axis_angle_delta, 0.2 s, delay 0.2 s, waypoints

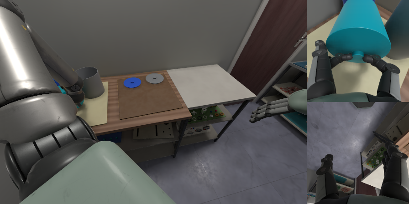R 544 -127 303, 0 0 -100, 0 100 0, 126, tips 0 -75 145, 23 74 147, 0 74 147, -23 74 147. L 193 794 101, -1 77 -63, 100 1 0, 22, tips 0 20 128, 23 -86 142, 0 -19 130, -23 -78 145. Base. Head 40 45. Camera 116 56 630, 54 45 -71, 64 -77 0

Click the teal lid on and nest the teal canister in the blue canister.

right position: 0.0 -0.1 0.0; rotation: 0.71 -0.70 0.03 0.1; thumb: 0.0 0.0 0.0; index: 0.0 0.0 0.0; middle: 0.0 0.0 0.0; ring: 0.0 0.0 0.0
left position: 0.0 -0.6 1.4; rotation: -1.00 -0.03 0.00 5.8; gripper: 0.7; thumb: 0.0 -1.4 -0.8; index: 0.0 -0.3 -0.2; middle: 0.0 2.2 -1.3; ring: 0.0 0.0 0.0
base: 0.0 0.0 0.0
head: -0.2 0.0
